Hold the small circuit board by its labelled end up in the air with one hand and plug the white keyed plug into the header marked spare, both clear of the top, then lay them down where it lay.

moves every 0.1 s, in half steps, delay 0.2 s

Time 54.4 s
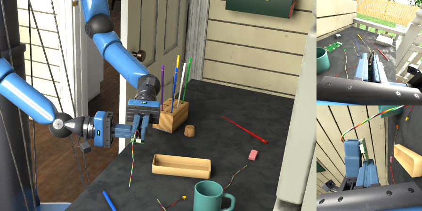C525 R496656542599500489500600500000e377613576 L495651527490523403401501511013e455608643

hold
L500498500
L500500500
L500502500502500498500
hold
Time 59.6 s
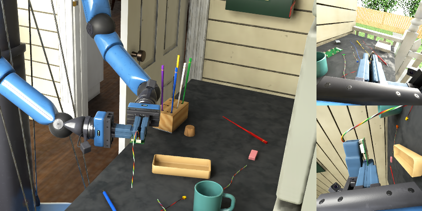C525 R496656542599500489500600500000e377613576 L495650527490512401401500510009e457608641

hold
L500498500500500500515
hold
L498496500
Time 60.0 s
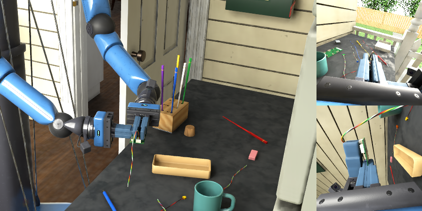C525 R496656542599500489500600500000e377613576 L495650527490512401401500510009e457608642

hold
hold
L500498500
L500484500
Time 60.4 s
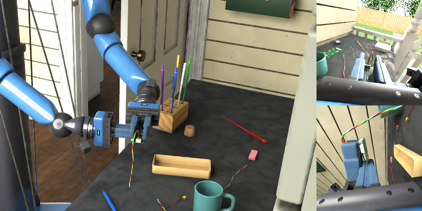C525 R496656542599500489500600500000e377613576 L495650527490512401401500510024e457608642

L500472500504500499500
L498472500519502498500
L496478501533502497500
L498486502542500495500
